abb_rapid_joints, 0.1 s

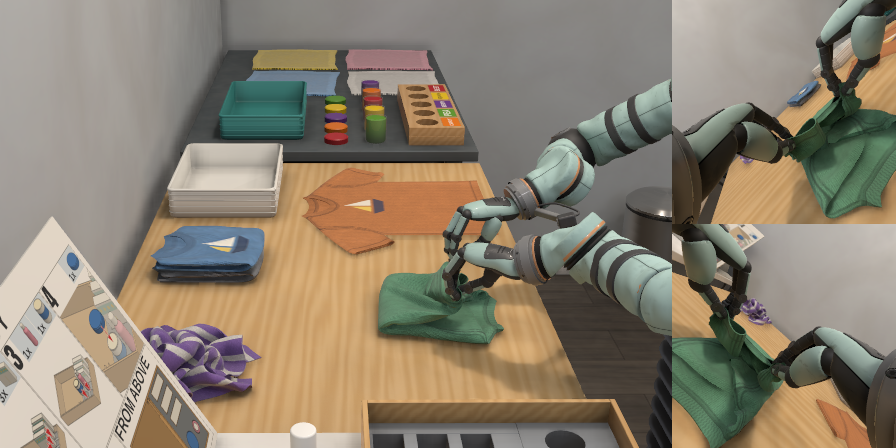R joints 50 40 -52 122 25 -88 99, 531 -57 76, 44 19 -88, 88 10 46, 0, tips 16 38 102, 18 48 106, 7 44 105. L joints 70 55 -74 119 23 -62 105, 545 55 76, 38 -28 -88, -84 30 -46, 0, tips 15 -40 102, 17 -49 106, 3 -40 102. Torso joints 192. Base. Camera 718 1176 662, 0 -92 -40, -100 0 0
T_ROB_R: MoveAbsJ [50.2,40.4,-52.1,122.3,24.9,-87.9,99.2], vmax, fine, tool0;
T_ROB_R: g_MoveTo 0.0;
T_ROB_R: Set_thumb [15.6,37.8,102.4];
T_ROB_R: Set_index [18.2,48.3,106.0];
T_ROB_R: Set_middle [6.8,44.3,105.1];
T_ROB_L: MoveAbsJ [69.9,55.3,-73.7,119.2,22.6,-61.7,105.3], vmax, fine, tool0;
T_ROB_L: g_MoveTo 0.0;
T_ROB_L: Set_thumb [14.9,-39.9,101.7];
T_ROB_L: Set_index [17.2,-48.5,105.7];
T_ROB_L: Set_middle [2.7,-40.2,102.4];
Set_torso [192.3];
Set_base [0.0,0.0,0.0];

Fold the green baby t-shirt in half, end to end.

T_ROB_R: MoveAbsJ [47.0,39.8,-55.7,123.3,15.1,-86.8,102.2], vmax, fine, tool0;
T_ROB_R: Set_thumb [17.6,65.1,85.7];
T_ROB_R: Set_index [16.3,22.9,92.6];
T_ROB_R: Set_middle [4.3,34.0,99.0];
T_ROB_L: MoveAbsJ [64.6,55.1,-74.0,120.6,11.8,-61.2,108.8], vmax, fine, tool0;
T_ROB_L: Set_thumb [17.4,-64.9,85.9];
T_ROB_L: Set_index [16.4,-24.0,93.3];
T_ROB_L: Set_middle [4.1,-35.3,98.9];
Set_base [0.1,0.0,0.0];
